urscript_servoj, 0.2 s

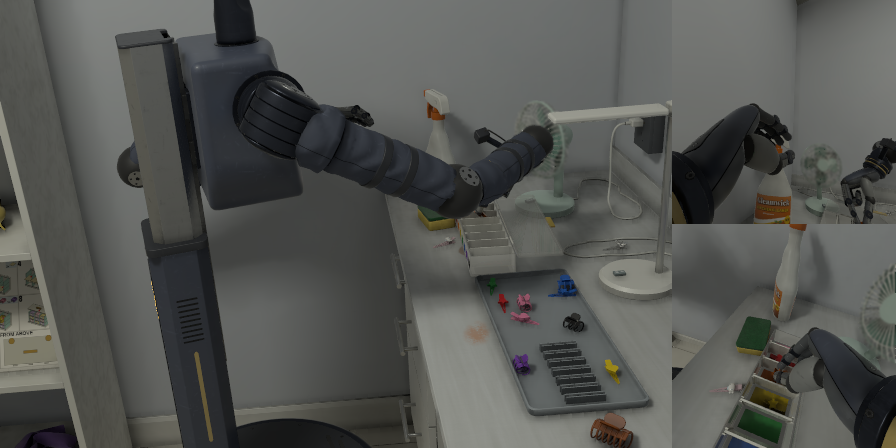R joints 58 6 -57 54 88 -73 -32, 547 68 66, -40 12 -91, 30 95 0, 0, tips 15 37 125, 16 55 126, 6 44 65, -10 42 57, -22 41 52. L joints -50 20 8 137 24 27 27, 354 242 231, 89 -43 -13, -32 -40 -86, 15, tips 15 -32 124, 21 -62 125, 4 -62 125, -13 -62 121, -28 -64 109. Torso joints 660. Base. Camera -164 -1438 753, 23 89 -39, 96 -28 -8
servoj([1.0085, 0.0993, -1.0006, 0.9431, 1.5354, -1.2764, -0.5499]) # right
rq_move(255) # right
set_thumb([0.015, 0.037, 0.125]) # right
set_index([0.016, 0.055, 0.126]) # right
set_middle([0.006, 0.044, 0.065]) # right
set_ring([-0.010, 0.042, 0.057]) # right
set_little([-0.022, 0.041, 0.052]) # right
servoj([-0.8720, 0.3458, 0.1365, 2.3928, 0.4260, 0.4762, 0.4676]) # left
rq_move(216) # left
set_thumb([0.015, -0.032, 0.124]) # left
set_index([0.021, -0.062, 0.125]) # left
set_middle([0.004, -0.062, 0.125]) # left
set_ring([-0.013, -0.062, 0.121]) # left
set_little([-0.028, -0.064, 0.109]) # left
set_torso([0.660])
set_base([0.000, 0.000, 0.0000])

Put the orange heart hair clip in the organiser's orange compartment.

servoj([1.0079, 0.0953, -0.9995, 0.9274, 1.5351, -1.2741, -0.5632]) # right
set_thumb([0.016, 0.047, 0.122]) # right
set_index([0.017, 0.046, 0.123]) # right
set_ring([-0.011, 0.043, 0.057]) # right
set_little([-0.021, 0.040, 0.052]) # right
servoj([-0.8727, 0.3459, 0.1367, 2.3928, 0.4258, 0.4772, 0.4679]) # left
set_base([0.000, 0.000, -0.0003])
